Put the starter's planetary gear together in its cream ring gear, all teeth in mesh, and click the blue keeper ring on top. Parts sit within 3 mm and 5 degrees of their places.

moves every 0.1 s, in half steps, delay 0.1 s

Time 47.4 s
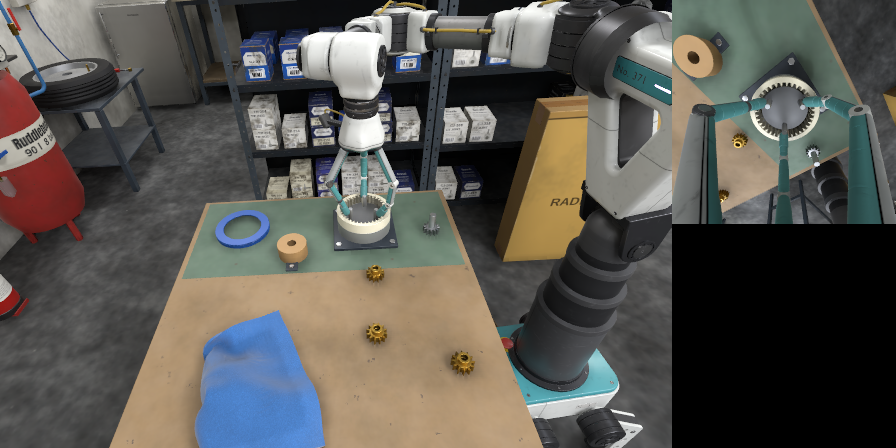C540 R507623410500600500590500543064t500463699i534520699m466519699e531561494

R502498500500484500500
hold
hold
hold
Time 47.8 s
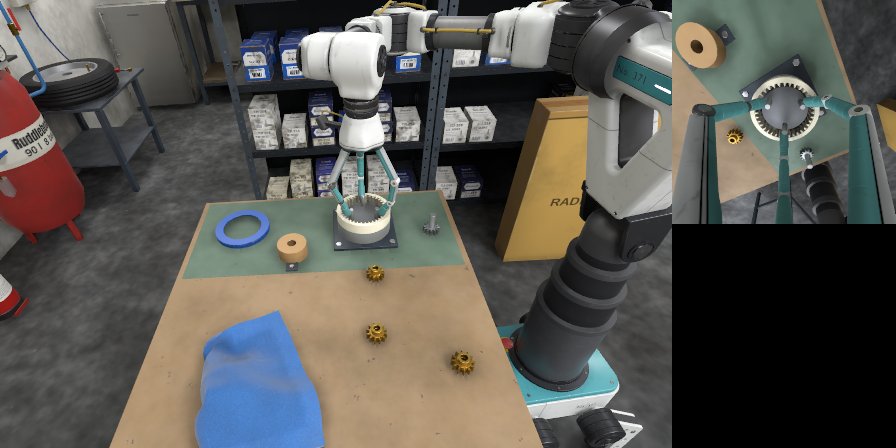C540 R507623410500600500586500551064t500464699i534520699m466520699e531561494

hold
Rt500509498i486493497m515493497
R502496498t500501500i500500501m500500501
R504494498t500499500i501500500m499500500
R502492498t500499500i501501500m499501500
R504484498t500498500i501501500m499501500
R504474496t500498500i502501500m498501500e500484502
R504466480t500493500i505503500m496503500
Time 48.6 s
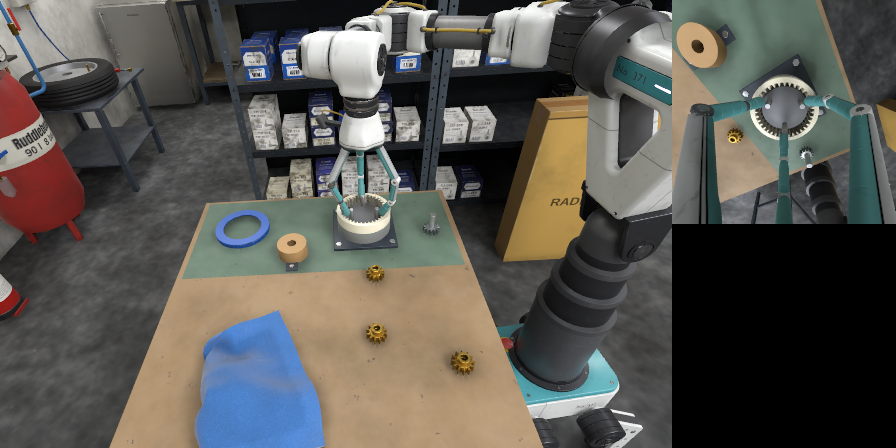C540 R507622410500600500586500551069t500461699i536521700m464521700e531560494

R504466457498498502500i504502500m496502500
R507474423497492508500t500496501
R511484395491482517500t500499501
R513496378488476523500
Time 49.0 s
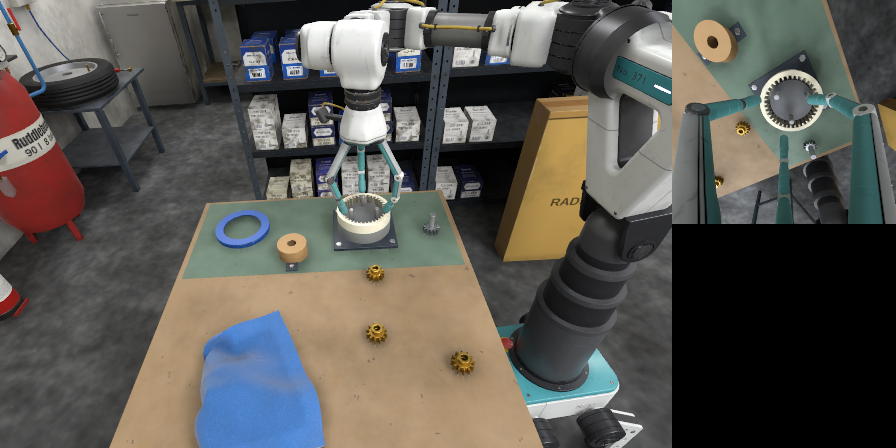C540 R507617405499600499586501552079t500454699i540523700m460523700e528558490

R515502372486472527500
R515508374484470528500
R515510376483468530500
R513514378483468530500
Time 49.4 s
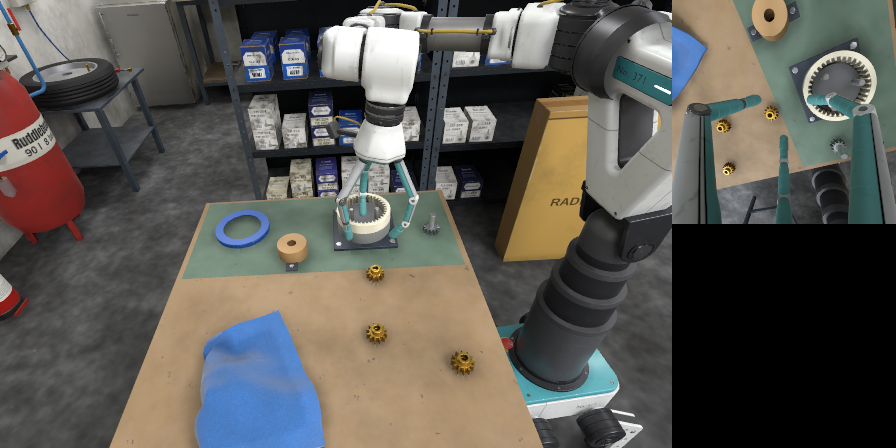C540 R508617384486599492576516563080t500454700i540523700m460523700e522558478

R513516378483468530500e479512442
R513518376482468528500
R513520378484470528500
R512522390486474523500
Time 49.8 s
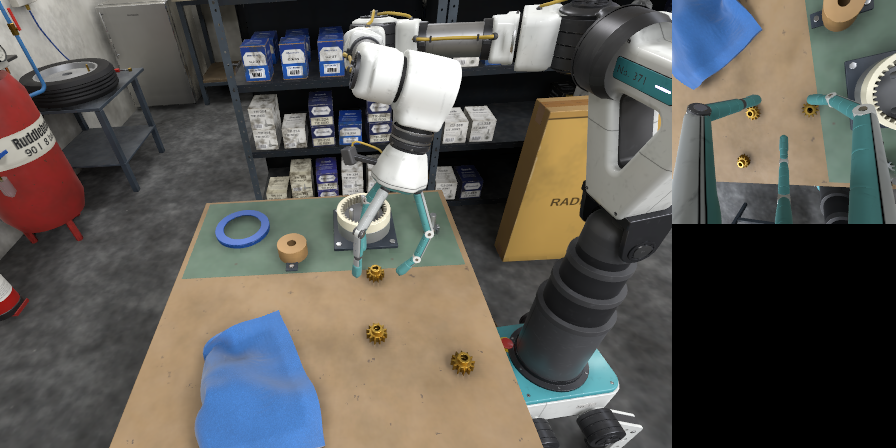C540 R509620364473594479560534573080t500454700i540523700m460523700e518560467

R512522409488480519500
R508520435491486515500
R506514457495490510500
R504508478
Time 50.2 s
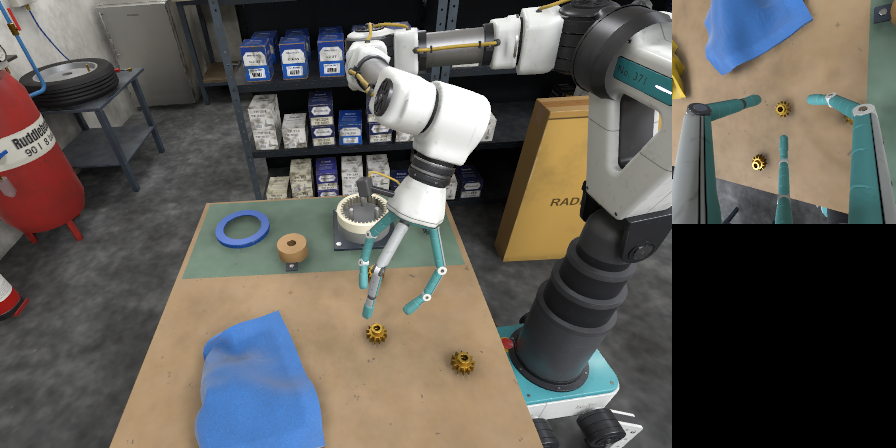C540 R510623347466589469546545577080t500454700i540523700m460523700e515563456

R503504490498498502500
hold
hold
hold
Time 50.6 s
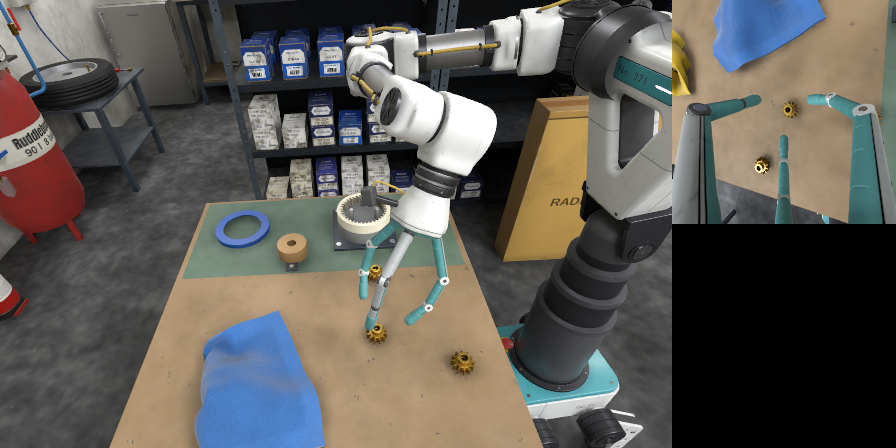C540 R510624345464587467543547577080t500454700i540523700m460523700e515564455

hold
hold
hold
R500498500
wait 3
R499500494507500493500t500503500i497499500m503499500
